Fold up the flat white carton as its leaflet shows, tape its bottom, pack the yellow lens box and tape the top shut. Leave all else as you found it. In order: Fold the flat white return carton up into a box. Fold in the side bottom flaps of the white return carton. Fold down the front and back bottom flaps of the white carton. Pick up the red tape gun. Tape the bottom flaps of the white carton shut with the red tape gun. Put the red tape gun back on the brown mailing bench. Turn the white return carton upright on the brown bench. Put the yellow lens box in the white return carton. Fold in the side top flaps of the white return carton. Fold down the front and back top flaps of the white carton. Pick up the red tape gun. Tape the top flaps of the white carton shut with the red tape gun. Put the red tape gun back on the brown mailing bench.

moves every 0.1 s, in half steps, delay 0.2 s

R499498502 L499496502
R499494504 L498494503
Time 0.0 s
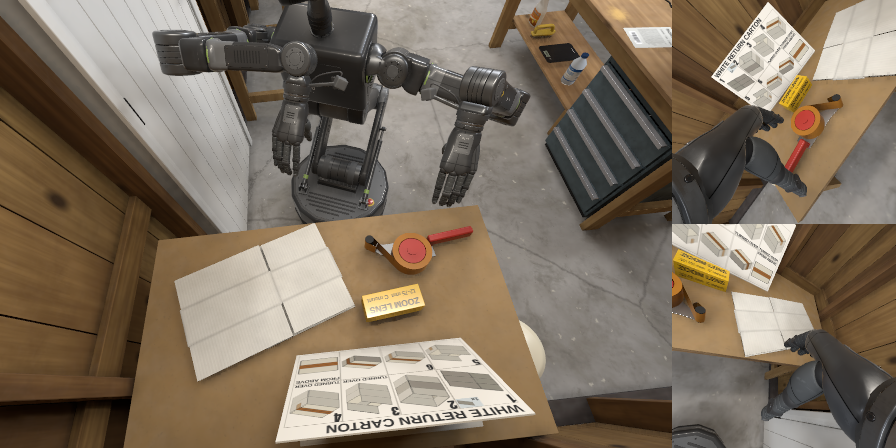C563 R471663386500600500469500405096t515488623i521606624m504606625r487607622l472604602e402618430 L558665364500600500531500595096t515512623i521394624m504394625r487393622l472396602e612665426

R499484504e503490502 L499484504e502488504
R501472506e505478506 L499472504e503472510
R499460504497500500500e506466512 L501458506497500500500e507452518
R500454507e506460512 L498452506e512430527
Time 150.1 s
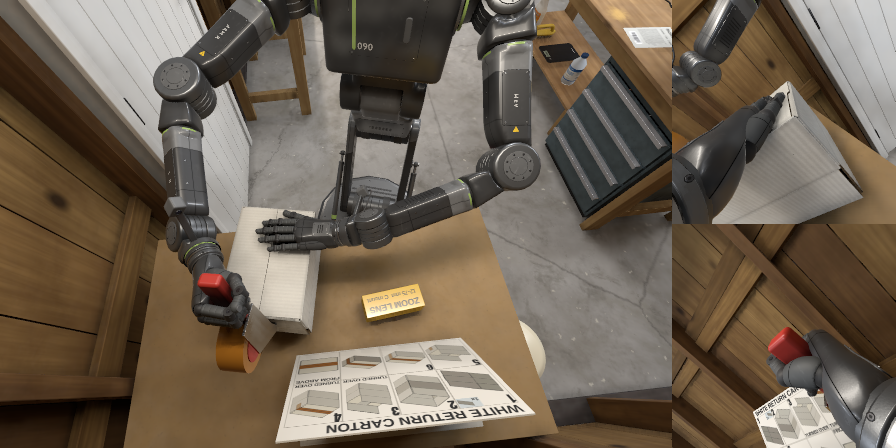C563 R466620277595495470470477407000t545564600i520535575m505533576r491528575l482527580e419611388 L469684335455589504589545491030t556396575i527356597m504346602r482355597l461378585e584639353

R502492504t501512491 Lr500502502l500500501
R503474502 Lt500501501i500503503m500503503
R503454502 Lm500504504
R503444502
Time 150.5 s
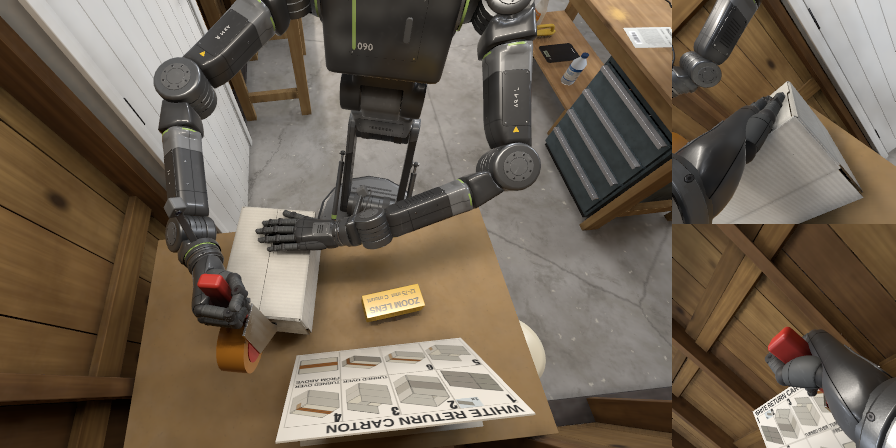C563 R466619277595495470470477407000t548564599i520535575m505533576r491529575l482527580e419611389 L469684335455589504589545491030t556396574i527356597m504346602r482355598l460377585e584639353

R502448504 Lt500500501
R501458506 Li499503503l499500500
R503468510506500502500
R504476521499500502500
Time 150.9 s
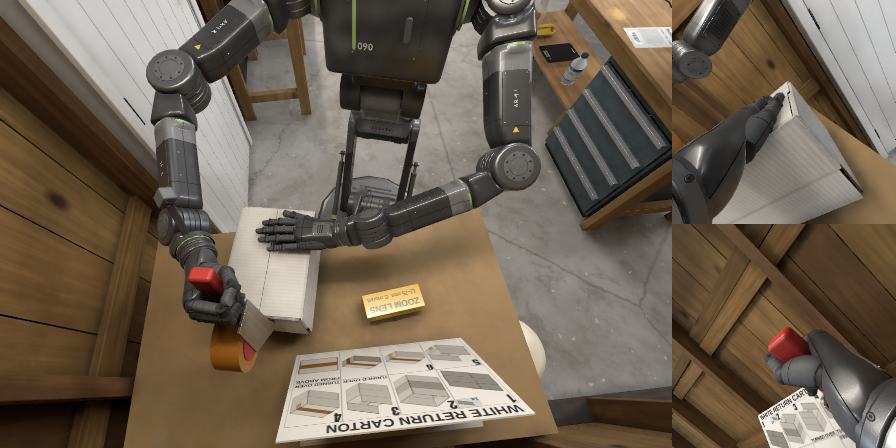C563 R466610277595495470470478407000t549564598i520535575m505533576r491529575l482527580e417606389 L469684335455589504589545491029t556396574i527357597m504347602r482355598l461377585e584639353

R506484535490500503500 Lt500501501
R506492555482502501500 Lt501501501
R508494569478502503500 Lt500501501
R507498573480502503500t493512493l502500498
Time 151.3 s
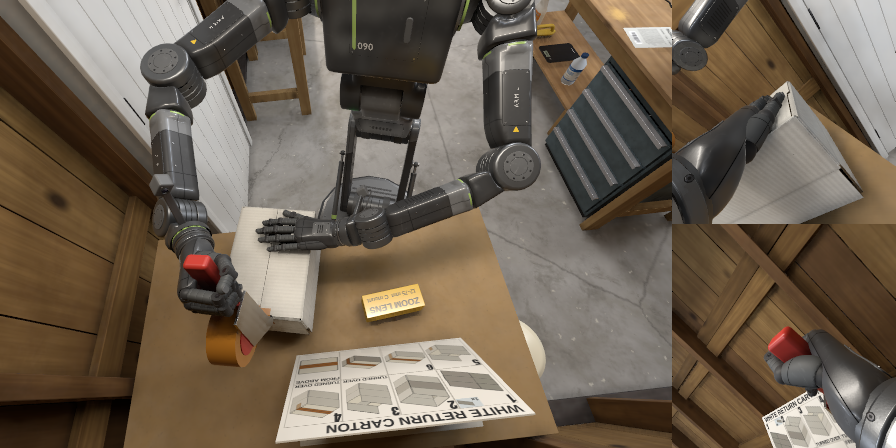C563 R467606283595493471470469410000t549564598i520535575m505533576r492528574l482527580e413609394 L469684335455589504589545491029t555396574i527357597m504347602r482355598l460377585e584639353

R506498570486500502500t492512494 Lt500501501
R507502566492500501500t491512494
R507506563492500501500t493512492l502500498 Lt500500501
R507506563492500501500t493514490l502500497 Lt502501501i499503504r501502502
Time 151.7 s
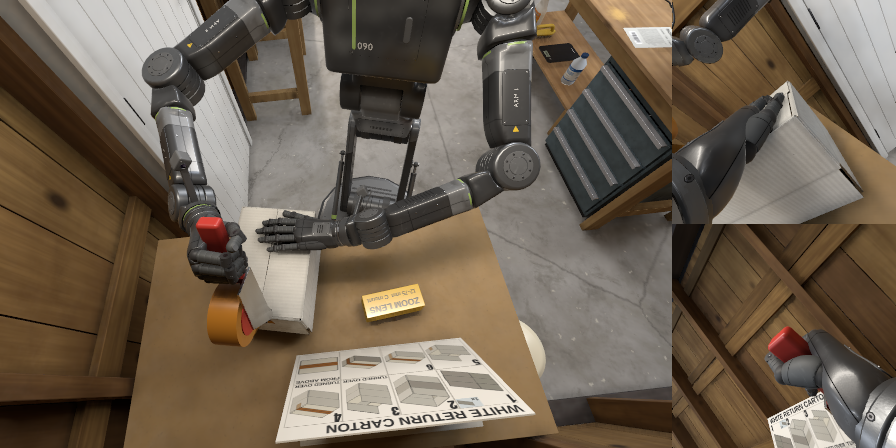C563 R468606295595491471470457415000t545565599i520535575m505533576r491528574l482527579e407616404 L469684335455589504589545491029t555396575i527357597m504347602r482355597l460377585e584639353

R507508566490500500500t495514490e478520549 Lt500500501
R506508570490498500500e479518550 Lt501500500
R507508573488498499500e481518551
R509510587487500500500e478518561 Lt502501500i500503503
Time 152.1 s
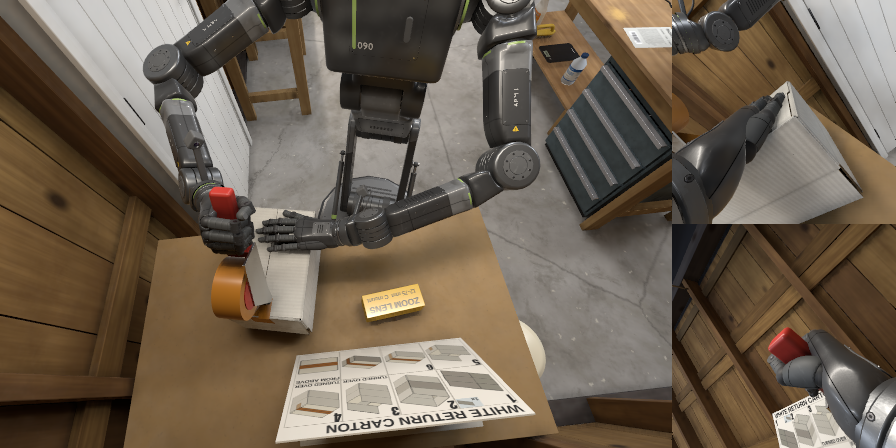C563 R469607308595490471470451418000t543566598i519535576m505533576r491528574l482527577e402620413 L469684335455589504589545491030t556396575i526356597m504347602r482355597l460377585e584639353

R510510596487500500500
R508508572 Lt500501501
R504504534497498498500
Lr500502502
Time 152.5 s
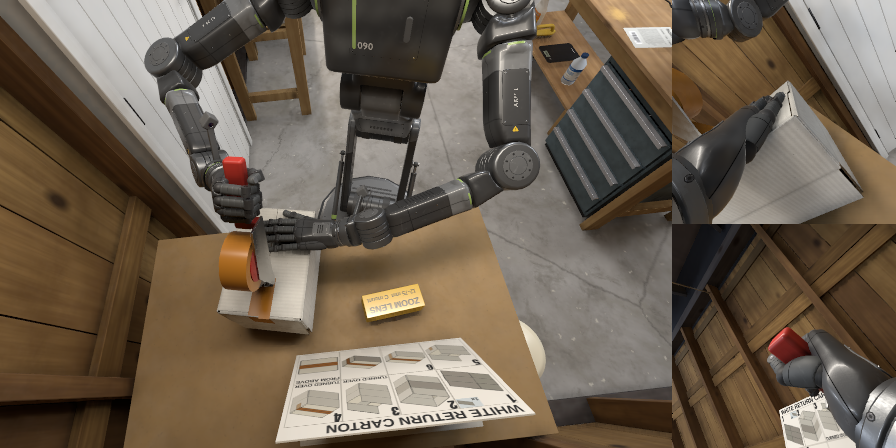C563 R470608325596489472471443423000t543566598i519535576m505533576r491528574l482527577e398622425 L469684335455589504589545491030t556396574i527356597m504346602r483355597l460377585e584639353

Lt500500501
Lm500504505
R502502507501500498500 L503504502r500502503
R503504525497500498500 L500488503499498494500
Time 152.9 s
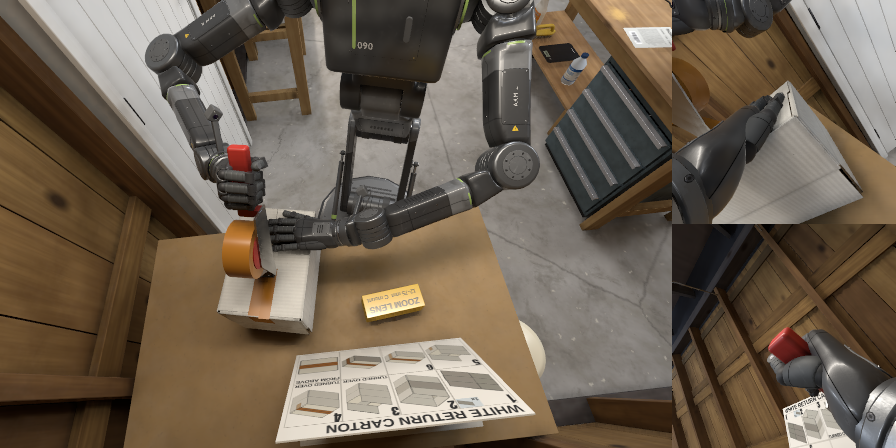C563 R470609327596488473472442424000t543566598i519535576m505533576r491528574l482527577e398623426 L469684335455589504589545491030t555396575i527357597m504346602r482355597l460377585e584639353

R505506539494500498500 L518476496t501500500
R504506544493500500500 L555474484m501503503e547472488
R507506546493498500500 L592480472t501500499i500499499m501500500r500499498
R509508547493498500500 L610490468t498499499i500498498m500497497
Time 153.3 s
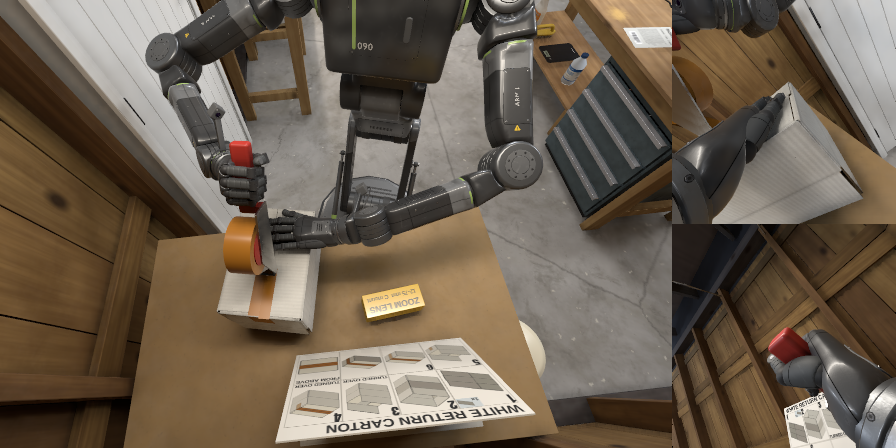C563 R471610332596488473471439426000t543566598i519535576m505533576r491528574l482527577e397623430 L471682334457590504590543492027t556397575i526359600m504350606r482357600l460377585e588636352

R511510561491500498500 L597496469t499500500i500498497m500497496r500498498
R509514580488500499500 L562498472
R507516589487500500500 L528498476501500498500i500499499m500499498
R505516579488498499500 L509498482
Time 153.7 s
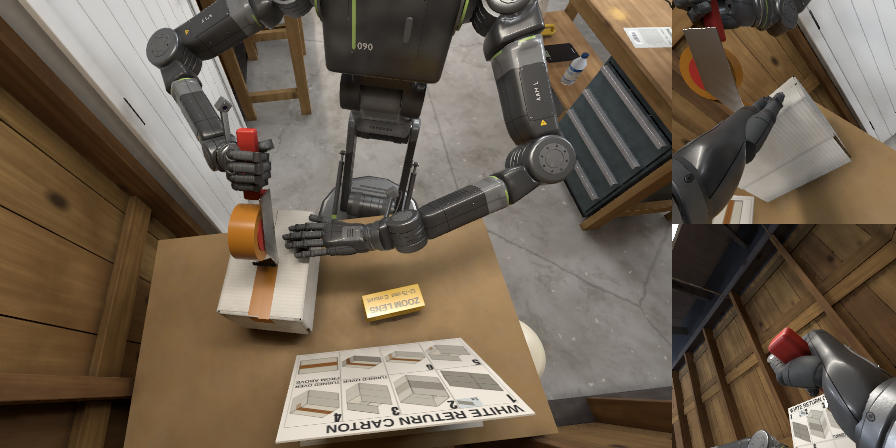C563 R472611343596486474472434431000t543566598i519535576m505533576r491528574l482527577e396623437 L490680328457590503590543492028t555396574i526358598m505348603r482355598l460377585e602636354

R506514568490498500500 L501498486
R508514562491498498500 L500498487
R508514562493500500500 L501498488
R508514562493500500500 L501498488
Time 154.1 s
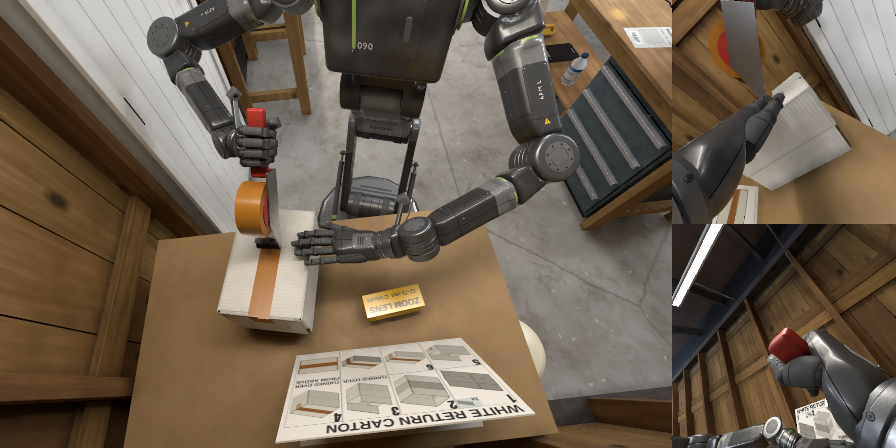C563 R473614358596485476473427437000t543566598i519535576m505533576r491528574l482527577e394622445 L492680324458591504590542492030t555396575i526356597m505347602r482355598l460377585e601636354

R508514562493500500500 L500498490
R508516562491498498500 L500498490
R507518563490498500500 L499498489e491494495
R507522566486498499500 L494498488e488494493
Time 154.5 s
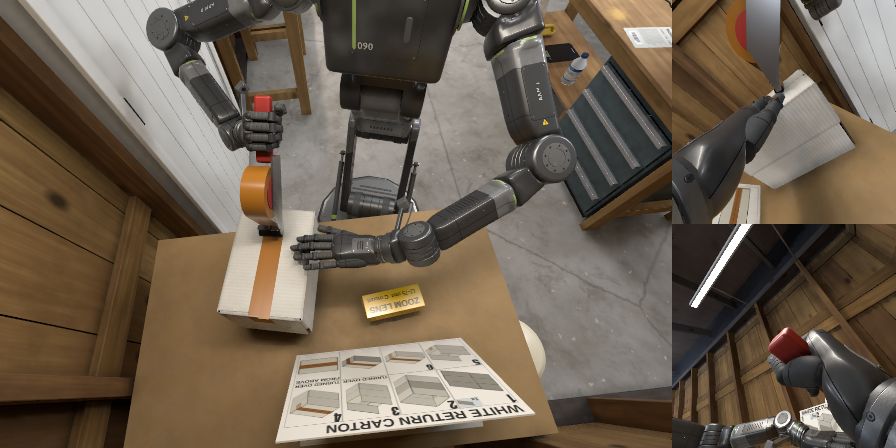C563 R474617370596484477473422443000t543566598i519535576m505533576r491528574l482527577e394620451 L491680322458591504590542492030t555396575i526357597m505347602r482355598l460377585e599636354

R507526566484498501500 L472498494e469496491
R508528564483498499500 L439500501e443500489
R508528559483500499500 L407500507e419500488
R506530555483500499500 L393504508e403502491
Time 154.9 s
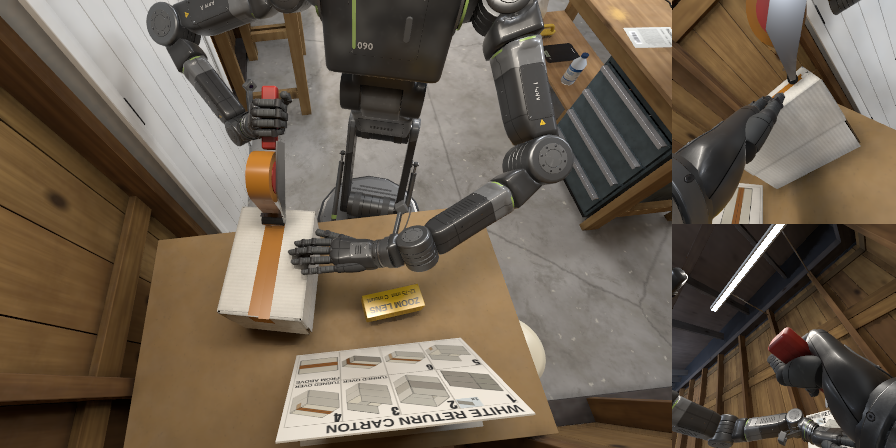C563 R475622382596482480474416452000t543566598i519535576m505533576r491528574l482527577e394619455 L488680320458591504590542492030t555396575i526357597m505347602r482355598l460377585e593635352

R505532552482498501500 L407514509e412508500
R507530550479498501500 L447528507e440514509
R509530547478498503500 L483534502
R512524547474500501500 L500520500m500501501r500501501
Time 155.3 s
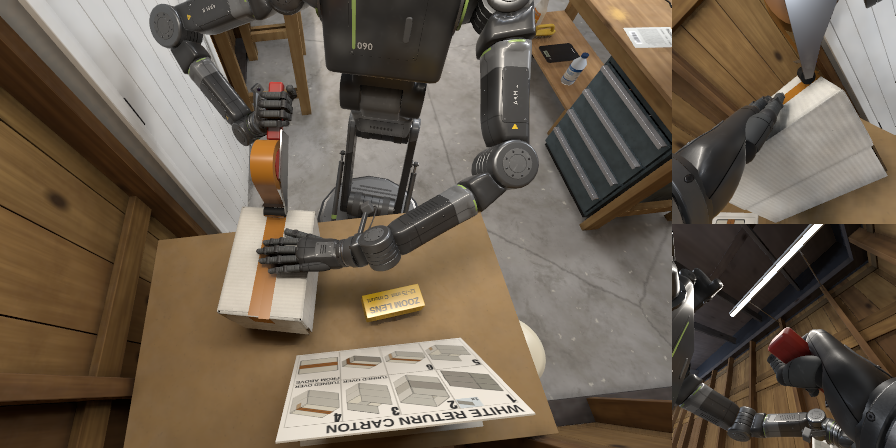C563 R476628393596480482475410465000t543566598i519535576m505533576r491528574l482527577e395622456 L469682321458591504590542492030t555396575i526357597m505347602r482355598l460377585e576636352

R509520545473500502500 Lt499499500m499501502r500501501l501500500
R507516543470500502500e504510495 Li500502502
R506524538472500504500e503512492 Lm499502503r500502501
R506536532475500503500 Lt500500501i500503503r500502502
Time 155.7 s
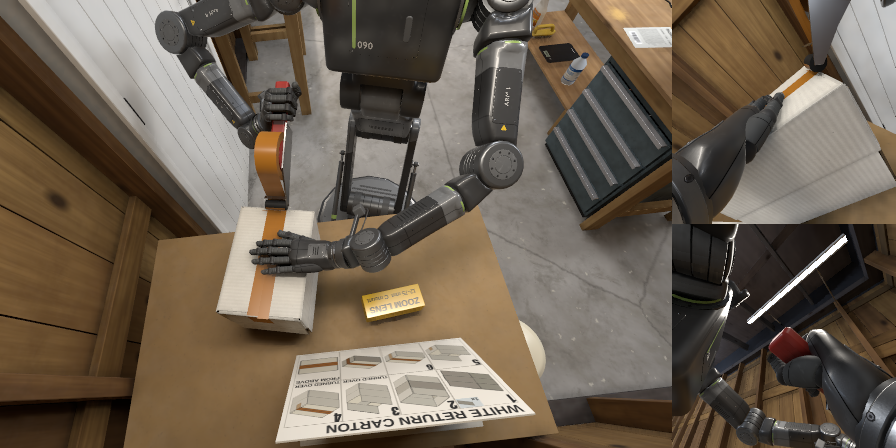C563 R477633403597478485476405481000t543567598i519535576m505533575r491527573l482526577e396624457 L467684321456590504590544492031t555396574i527355595m505345600r482354596l460377585e575638353

R506546528478500503500 Lt501501501
R505550526479500504500 Lt501501501l500501501
R505540519483498502500 Lt500500501i500503504r500503503
R504520511490498503500 Lt501501501m499503503
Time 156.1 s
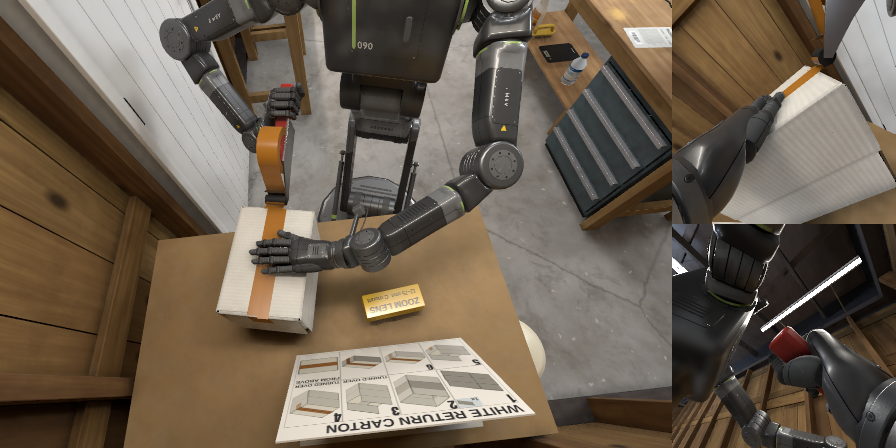C563 R478641410597477488476403496000t543567598i519535576m505533575r491527573l482526577e398630455 L467684322456590504589544492031t556396574i527356595m504345600r482354596l460377585e575638353

Li500503504
Lt500501501m499503504r500503503
R501498498495500504500 Lt501501501m499504504r499503504
Lt499501501i500504504
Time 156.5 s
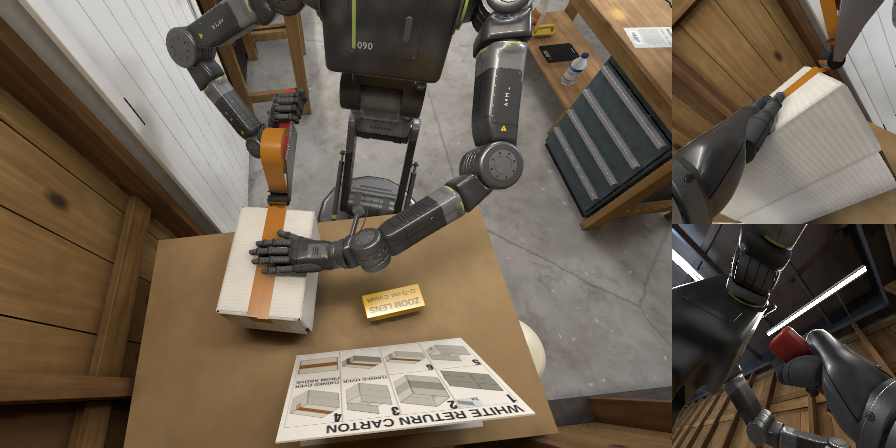C563 R478645412597476489476403500000t543567598i519535576m505533575r491527573l482526577e399632455 L467684321456590504589544492030t556396574i527356596m504346600r483355596l460377585e575638353

R501496498495500504500 Lm499504504
R503502500494500505500
R502532507488496509500 Lt501501501i500503504m500504505
R503560510485492513500 Lt503501500
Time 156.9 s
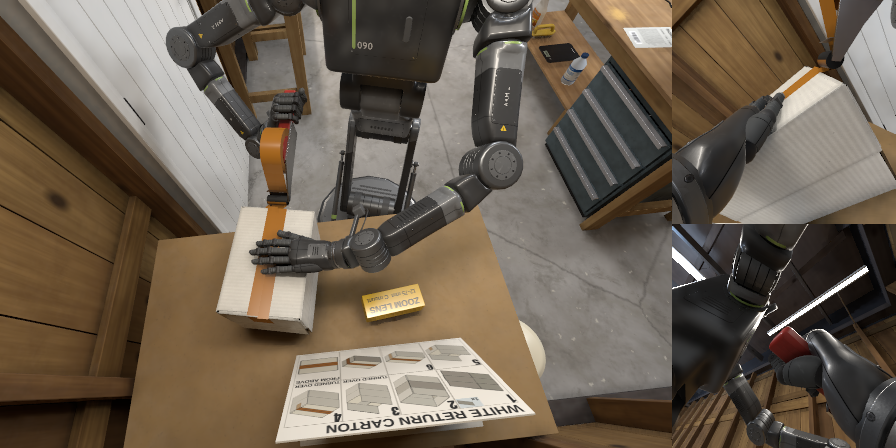C563 R478645412597477490477403501000t543567598i519535576m505533575r491527573l482526577e399632455 L467684321456590504589544492030t554396575i527356596m504346601r482355597l460377585e575638353

R500550493487494510500
R501520473 Lt503501500
R501500473 Li500503503
Li501503504r500503503
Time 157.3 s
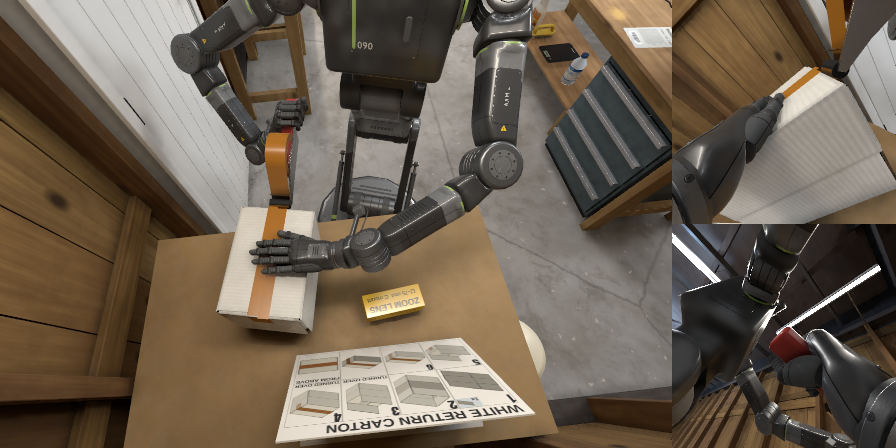C563 R478654412598481494482402506000t543567598i519535576m505533575r491527573l482526577e401637452 L467684321456590504589545492030t555396574i527356597m504346601r482355597l460378585e575638353

Lt502501500i501503503
hold
Li500507507
R501500496495498504500 Lt503501500i501503503r501502503
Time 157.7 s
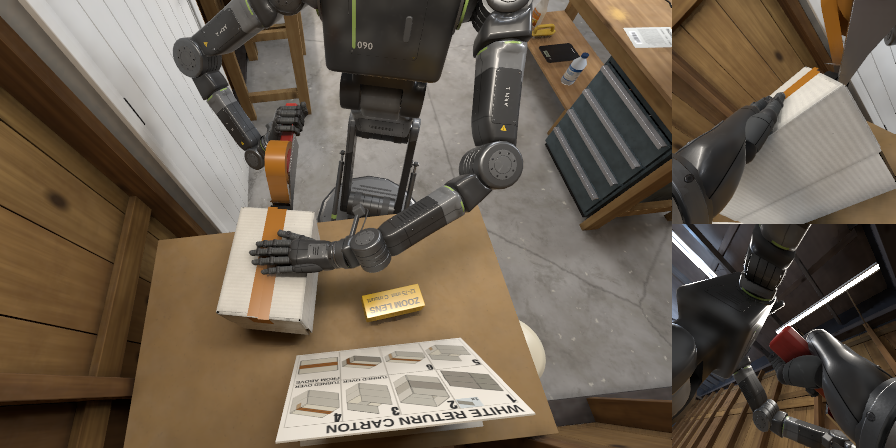C563 R478654410598482493482402505000t543568597i520535576m505532575r491527573l482526576e401637452 L467684321456590504589545493030t556397574i527356597m504346602r482355597l460378585e575638353

R500506493498498503500 Li501502502m500504504
R501500488502498501500 Lt499499500i501502501
R501482483510498500500 Lt498499500i501502501r501502502
R500466477514498501500 Li501502500
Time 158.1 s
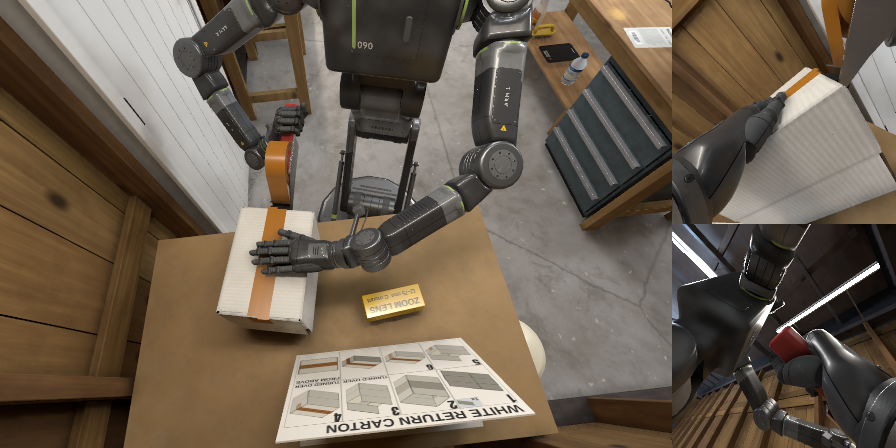C563 R478656409598482493482402504000t543568597i520535576m505532575r491527573l482526576e402638451 L467684321455589504589545493031t559398574i526357598m504347602r482355598l460378585e575638353

R499460474517498501500 Lt496498500
R499460474517498501500 Li501502500m501504504r501502502
R498460473516498499500 Lt496499500i501503501
R499460472516500499500 Li501500499
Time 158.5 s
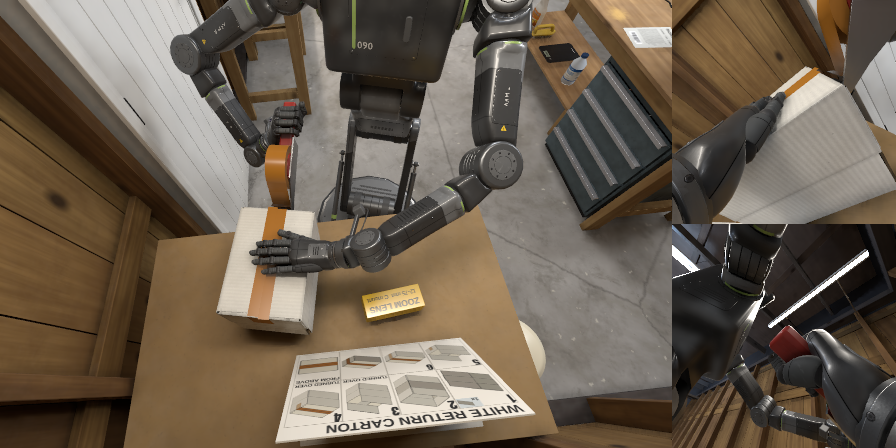C563 R478650406598482491481402491000t543568597i520535576m505532575r491527573l482526576e400634453 L467684321455589504589545493030t557396574i527357596m504346601r482355597l460378585e575638353

R499460472516500499500 Lt498500501i501499498
R499460469517500501500 Lt499500501i500502503m501505506l500499500
R500462467516498502500 Lt500500501
R498464466514498501500 Li500498499
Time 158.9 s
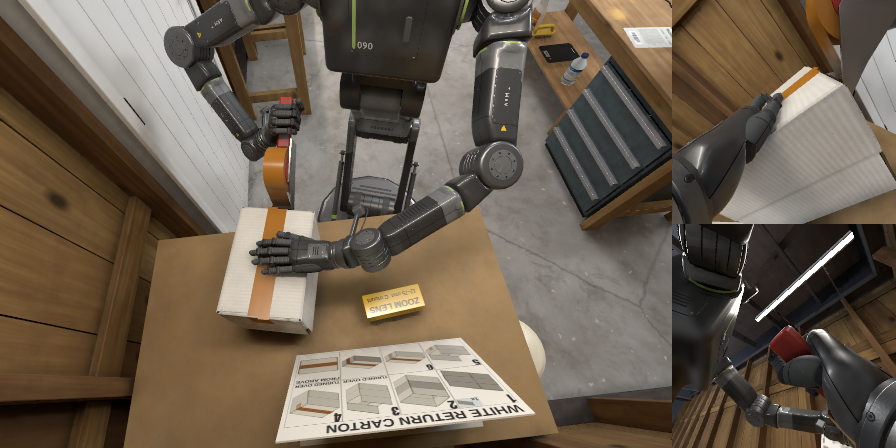C563 R477643400598481489479405476000t543568597i520535576m505532575r491527573l482526576e397629454 L467684321456590504589544493029t553395574i528356594m504346601r482355597l460377585e575638353

R498466466514500501500 Lt501501501i499501502
R498460456520500500500
R498452440526500499500 Li499501503l500500499
R497456445523500500500 Lt502501500i499501502r501503504
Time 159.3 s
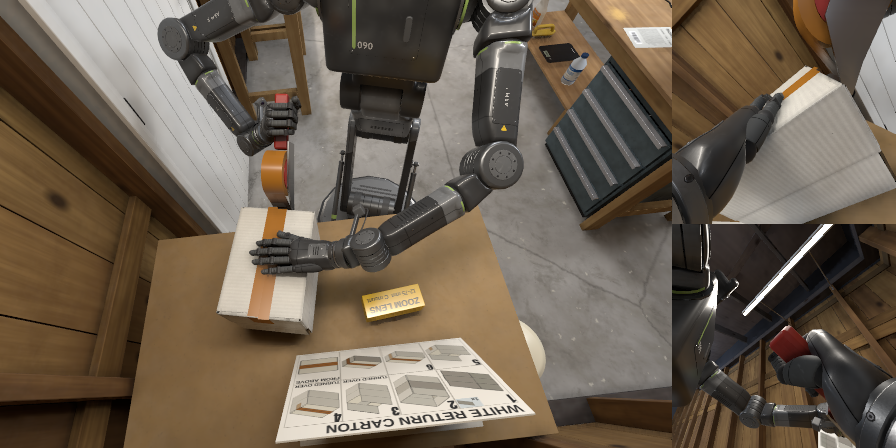C563 R477636394597482486478410463000t543568597i520535576m505532575r491527573l482526576e396625454 L467684321456590504589544493029t554395574i527356595m504346601r482355597l460377585e575638353

R498472466512500501500 Lm501506506l500501500
Li499500500
Li500502502r500503503l500500501
Lm500506507r500502502
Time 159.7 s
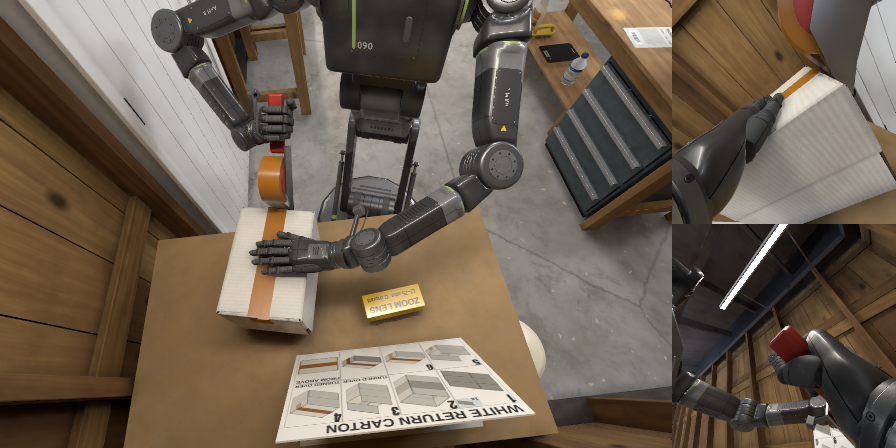C563 R476630385597483484477417449000t543568597i520535576m505532575r492527573l482526576e395622454 L467684321456590504589545493030t554396574i527356596m505346601r483355597l460377585e575638353

R502494494496500502500 Li500502502
R500480464509500502500 Li500502502r500503503
R498466438522498501500 Ll500500499
R497470445517498501500
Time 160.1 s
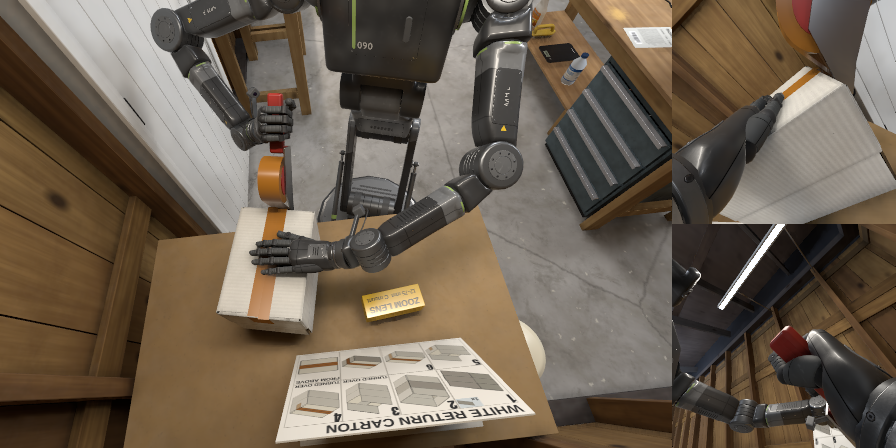C563 R476629384597483483477418448000t543568597i520535576m505532575r492527573l482526576e394622454 L467684321456590504589545493030t554396574i527356596m505346602r483355597l460377585e575638353

R498484473 Ll500500499
R500494493496500502500 Li500502503m500506506
hold
R503498500
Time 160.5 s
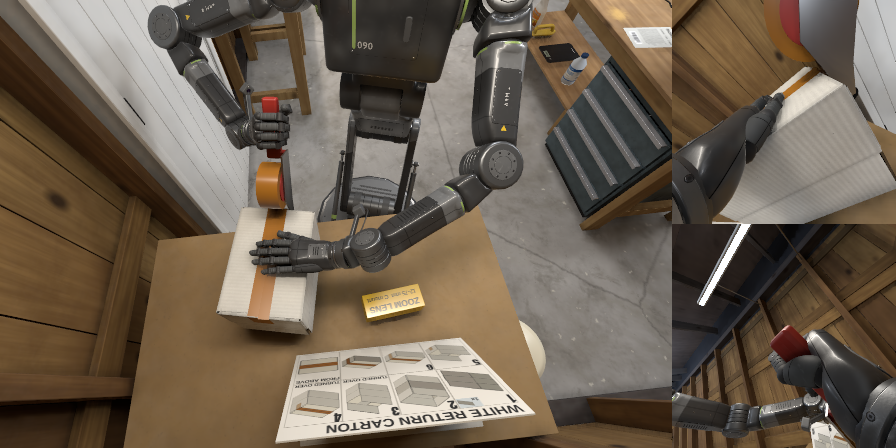C563 R475625376597485481476426438000t543568597i520535576m505532575r492527573l482526576e394620453 L467684321455589504589545493030t555396574i527356596m504346602r482355597l460377585e575638353

R501486518 L506498502
R499466550490498503500 L506474502i500501502
R498436572488498503500 L516454499i500502502r500503503
R496412575488500503500 L534446498i501500500r499500500
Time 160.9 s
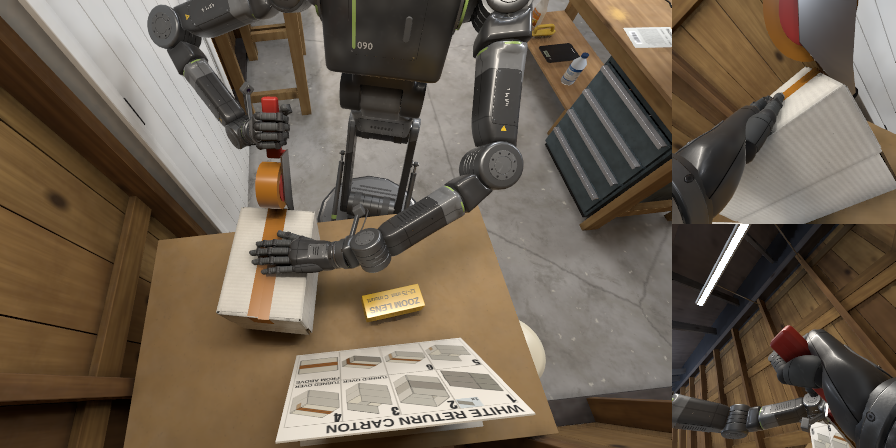C563 R475624378597484481476425438000t543568597i520535576m505532575r491527573l482526576e393617455 L467684321456590504589544493029t555396574i526357598m504348603r482356598l460377585e576637352

R490402540 L551450499i500498498m500497497r500498498
R481406483503498502500 L560454498i500497496m500495495e559472489
R473414436513498500500 L558458497i500497496m500495495r500498498e557470491
R469416416518500499500 L558460494
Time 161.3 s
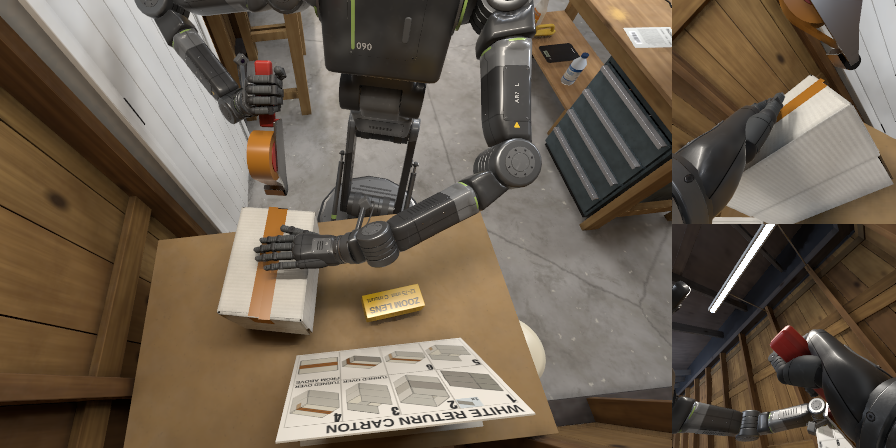C563 R473608388597485481476422441000t542568597i520535576m505532575r492527573l482526576e392601463 L474674321458591503590542492027t555396574i527358599m504350606r482357599l460377585e586632349

R474432429514500498500 L546468495i500500499
R485462463 L526480499
R497488490502502501500
hold
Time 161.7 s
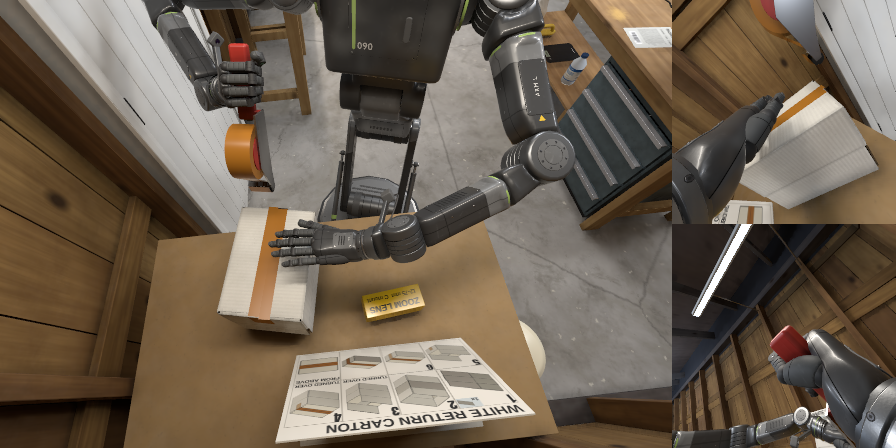C563 R467594374597485482477430433000t542568597i520535576m505532575r491527573l482526576e391600462 L484668320458591504590542492030t555396574i527356596m504347602r482355598l460377585e594628349

hold
hold
hold
R504498501
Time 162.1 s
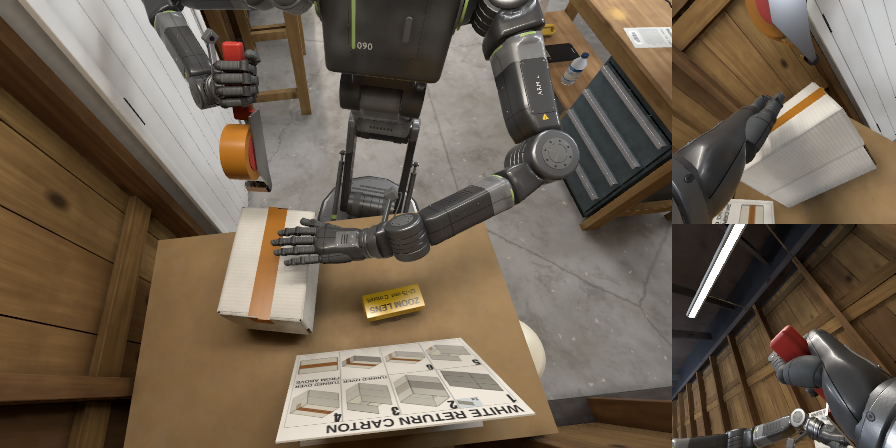C563 R467593374597485480476430432000t542568597i520535576m505532575r491527573l482526576e391600462 L484667320458591504590542492030t555396575i527357596m504347602r482355598l460377585e594628349

R504498501
R504498501499500502500
hold
hold
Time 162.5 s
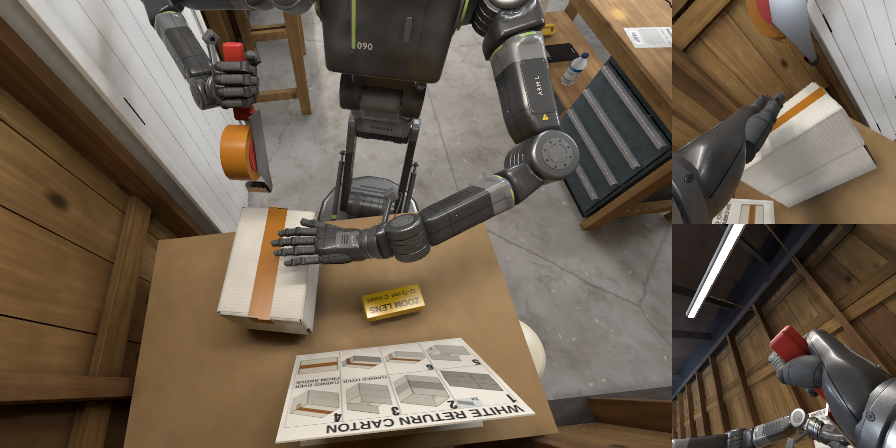C563 R467594373597485480476430432000t542568597i520535576m505532575r491527573l482526576e391600462 L484667320458591504590542492030t555396574i527357596m504347602r482355598l460377585e594628349

R526520492495502519500 L524480501502494501500
R549544482492502534500 L544464498502490504500
R564558476490502543500 L561452496504488505500
R568558477490502543500e500538460 L560454498505488504500
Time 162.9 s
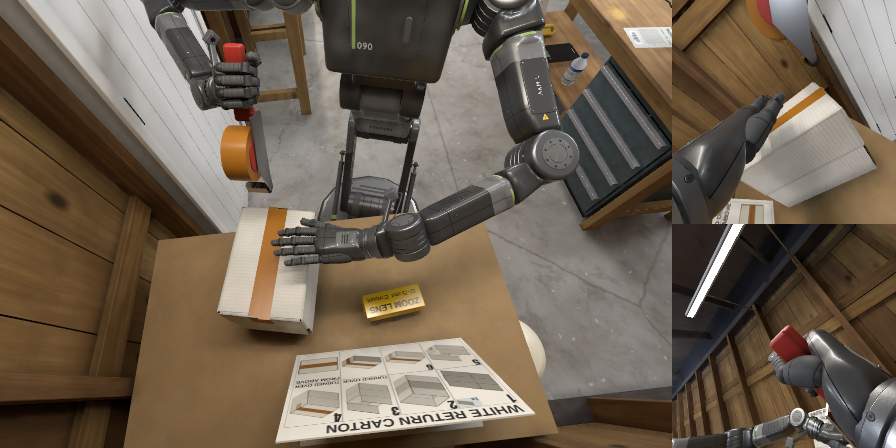C563 R469597372598491480480429433000t542568597i520535576m505532575r491527573l482526576e391603460 L486665320458590503590543495030t555396575i527357596m504347602r482355598l460377585e599626349

R570558481490500543500e503536457 L557454498505488504500
R578558484492496544500e505536448 L556454500505488504500
R583554488490492543500e508534438 L556454500505488504500
R589550493490488540500 L557452498505488504500
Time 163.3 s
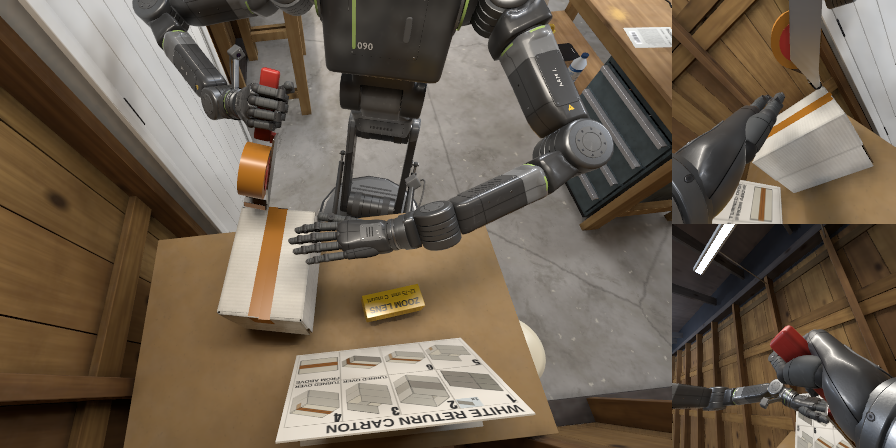C563 R483610367597516480500422437000t542568597i520535576m505532575r491527573l482526576e392612450 L497657319455589502589545503030t555396575i527357596m504347602r482355598l460377585e611622351

R595546497488484539500 L557454498505488504500
R600544504489478537500 L557454498506488505500
R604540512487474533500 L557454498506486505500e550472523
R605540518487470530500 L558456499505486504500e551472526
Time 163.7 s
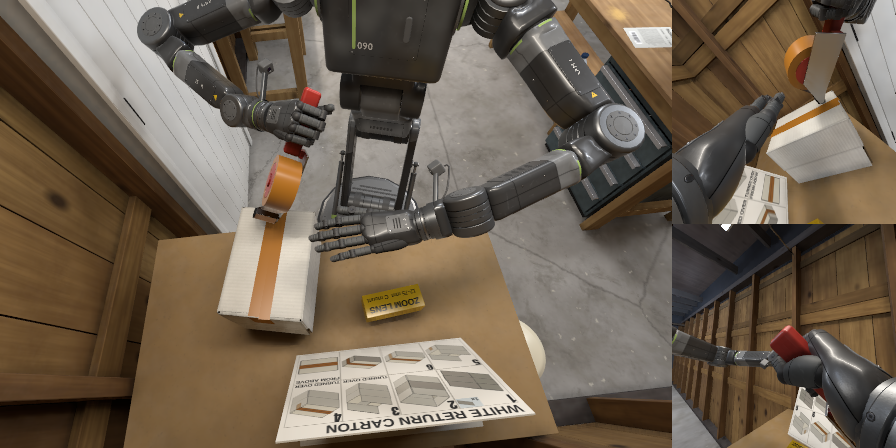C563 R500621366591539487525422443000t542568597i520535576m505532575r491527574l482526576e395617434 L508648318453588501587547512030t555396575i527357596m504347602r482355598l460377585e622617355

R604544522488468526500 L561464499505486504500e554474531
R600550524488470526500 L566472500504486505500
R593562521489474527500 L568478500505486506500
R583572516491482528500 L568478500506484505500
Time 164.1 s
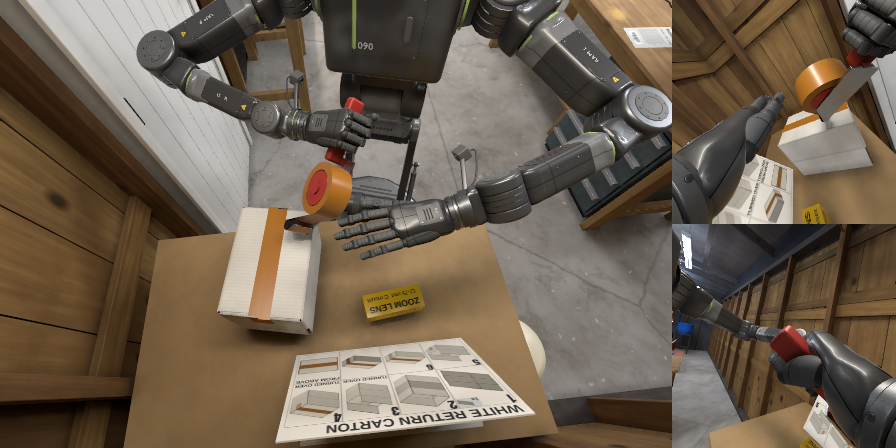C563 R520631369585553502548424456000t542568597i520535576m505532575r491527574l482526576e402617412 L519640317450587499584549522030t555396575i527357596m504347602r482355598l460377585e632612361

R571586506494490531500 L567478498506484505500
R560594498497498533500 L567478498505484504500
R547598488499506534500 L566480500505486504500
R539602485502510537500 L566478500506484505500
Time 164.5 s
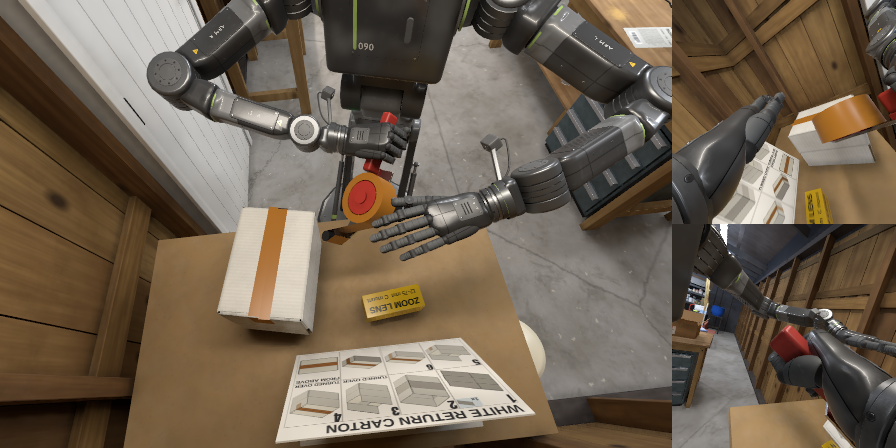C563 R536647371573567509566433465000t542568597i520535576m505532575r491527574l482526576e414616395 L533636316447585497579551533030t555396575i527357596m504347602r482355598l460377585e642610370

R533602480504514538500 L566478500506484505500
R530600478504514538500 L566478500506484505500
R527600475505516536500 L567478498505486504500
R524598473506518538500 L567478498505486504500
